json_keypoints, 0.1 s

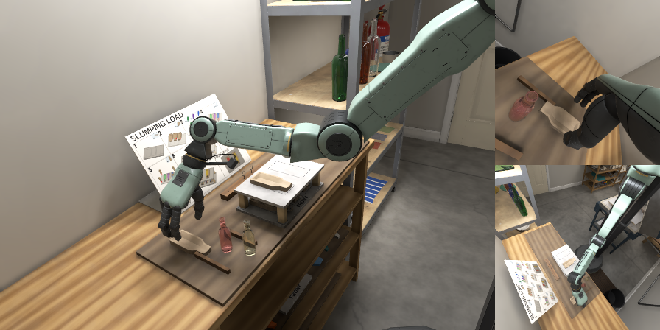R 698 247 91, 13 -2 -99, 11 99 -1, 72, tips 19 11 149, 30 101 150, 8 102 150, -14 48 80. Base. Camera 127 786 697, 47 -72 -50, -86 -50 -10
{"arm": {"points": [681.7, 250.4, 210.0, 692.5, 201.8, 91.5, 702.8, 293.1, 90.7], "thumb": [18.9, 10.5, 148.5], "index": [30.5, 101.1, 150.1], "middle": [8.2, 101.9, 149.9], "ring": [-13.7, 48.2, 79.7]}, "base": [0.0, 0.0, 0.000]}

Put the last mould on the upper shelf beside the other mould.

{"arm": {"points": [683.3, 252.6, 204.4, 695.0, 204.5, 85.8, 705.4, 296.1, 85.5], "thumb": [19.0, 10.7, 148.5], "index": [30.4, 101.3, 150.1], "middle": [8.2, 101.5, 150.0], "ring": [-13.7, 48.4, 79.0]}, "base": [-0.1, 0.0, 0.000]}
